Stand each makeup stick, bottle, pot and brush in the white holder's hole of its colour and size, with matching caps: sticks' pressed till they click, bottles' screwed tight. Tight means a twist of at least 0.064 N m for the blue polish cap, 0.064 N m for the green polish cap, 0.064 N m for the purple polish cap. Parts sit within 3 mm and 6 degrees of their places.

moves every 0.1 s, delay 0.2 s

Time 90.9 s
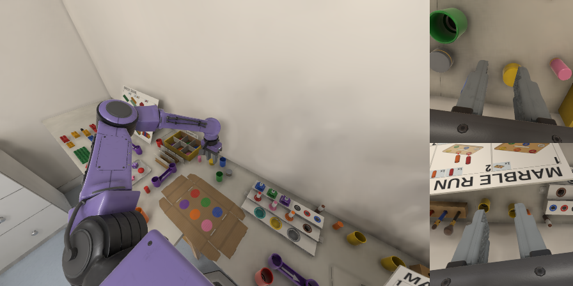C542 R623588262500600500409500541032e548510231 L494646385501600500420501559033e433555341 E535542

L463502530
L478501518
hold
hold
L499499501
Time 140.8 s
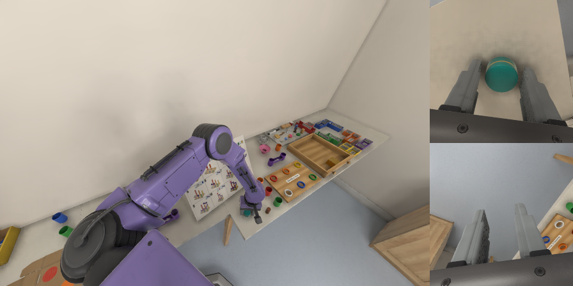C542 R623588262500600500409500541032e548510231 L542692333500600500400500505035e499565329 E535542

L499497500
L499484499500499500500
L497467498499499500500
L491450494498497500500e480457501
L481441489496496501500e470449502
L466443483495495501500e461448503
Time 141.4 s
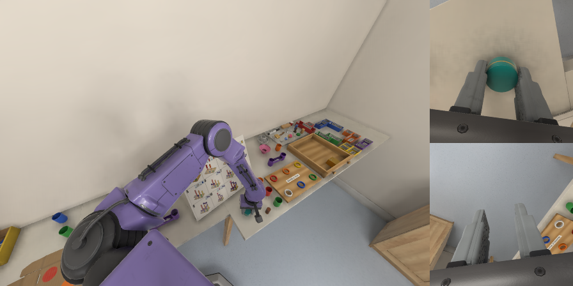C542 R623588262500600500409500541032e548510231 L541685333500600499400500504035e496558329 E535542

L452452478493495501500
L439466477491494500500
L431479478490494500500
L427489480489493500500
L424495483488493500500
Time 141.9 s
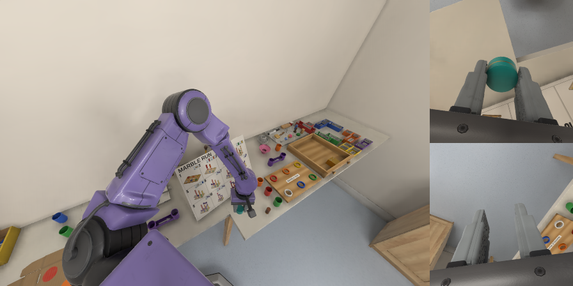C542 R623588262500600500409499541032e548510231 L524667326501600491400501497035e480541331 E535542

L423498486489492500500e432496514
L423500489489492500500e427500512
L422501492491492500500e426502506
L422502494492492500500
L422502497494492500500
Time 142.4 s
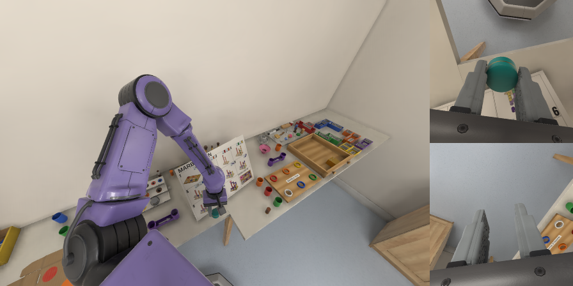C542 R623588262500600500409499541032e548510231 L495666322503598478401501487035e455538335 E535542

L423502499495492500500
L423502501498491500500
L423502503500491501500e442495474
L422503504502492501500e456490472
L422503505504492502500e471486474
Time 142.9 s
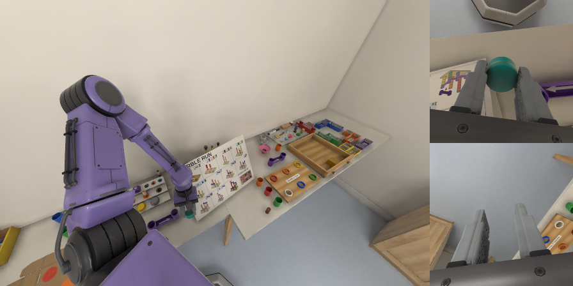C542 R623587262500600500409499541032e548510231 L469666322507596473403501477035e433537332 E535542

L421503507506492503500e485484477
L421502510508492504500e492484480
L420502512509492505500e492487483
L419502513510492505500e490492484
L418504513510492506500e486497486
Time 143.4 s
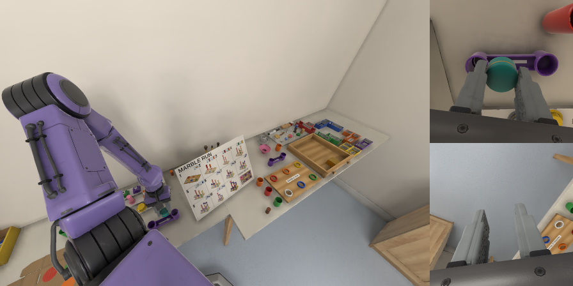C542 R623588262500600500409500541032e548510231 L438668325508598481406501466035e420532321 E535542

L418506513510493506500e481503486
L419510511510493506500e480509491
L420514510509494505500e479515496
L423523508507494505500e478524503
L429531506506495505500e476533507
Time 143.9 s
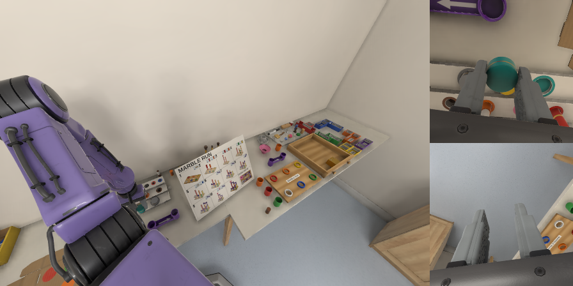C542 R623587262500600500409500541032e548510231 L409670330504600494410501457035e412533316 E535542

L444538504504496504500e477539510
L461539502503497503500e481539510
L477530500e487529507
Le493517504
hold
